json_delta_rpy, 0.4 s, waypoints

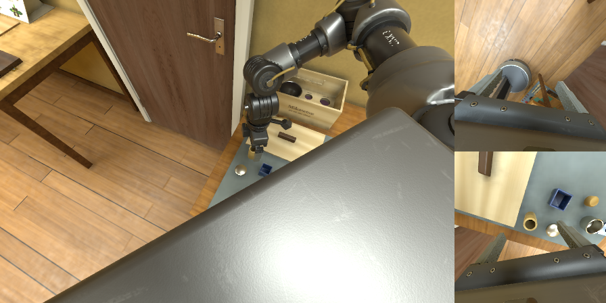R 379 -295 101, 0 -1 -100, -92 38 0, 105. L 411 372 317, 0 0 -100, 84 -54 0, 110. Base. Head -30 62. Camera 106 -31 737, 41 -23 -88, -50 -87 0

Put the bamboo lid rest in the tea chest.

{"right": {"position": {"x": -0.6, "y": -0.6, "z": -11.9}, "rotation": {"roll": 0.2, "pitch": 0.0, "yaw": 0.1}}, "left": {"position": {"x": -0.1, "y": -0.6, "z": 0.3}}}
